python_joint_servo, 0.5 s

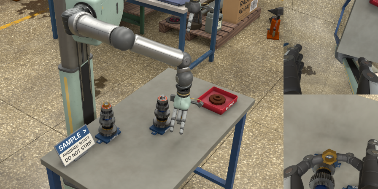R joints 100 26 -126 71 -62 18 -138, 635 -249 918, 0 0 -100, 9 -100 0, 22, tips 0 -23 128, 23 89 140, 0 17 130, -23 85 142. L joints 142 63 -136 113 -84 20 -139, 452 402 1106, -1 0 -100, 0 -100 0, 126, tips 0 76 145, 23 -74 147, 0 -74 147, -23 -74 147. Torso joints 791. Base. Camera 1087 -1655 2048, -35 75 -56, 91 43 0
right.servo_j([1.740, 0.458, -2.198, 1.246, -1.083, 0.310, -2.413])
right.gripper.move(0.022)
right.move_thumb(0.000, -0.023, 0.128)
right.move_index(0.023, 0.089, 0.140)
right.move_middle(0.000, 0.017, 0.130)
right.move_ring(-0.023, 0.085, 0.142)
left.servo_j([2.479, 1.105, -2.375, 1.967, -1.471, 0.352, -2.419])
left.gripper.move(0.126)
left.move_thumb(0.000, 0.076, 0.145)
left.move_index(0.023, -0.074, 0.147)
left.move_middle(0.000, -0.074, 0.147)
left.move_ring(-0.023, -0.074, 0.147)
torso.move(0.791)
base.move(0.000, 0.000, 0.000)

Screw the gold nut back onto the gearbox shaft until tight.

right.servo_j([1.987, 0.573, -2.180, 1.586, -1.187, 0.341, -2.626])
right.gripper.move(0.008)
right.move_thumb(0.000, -0.010, 0.122)
right.move_middle(0.000, -0.004, 0.117)
right.move_ring(-0.023, 0.079, 0.145)
left.servo_j([2.477, 1.104, -2.375, 1.966, -1.470, 0.351, -2.419])
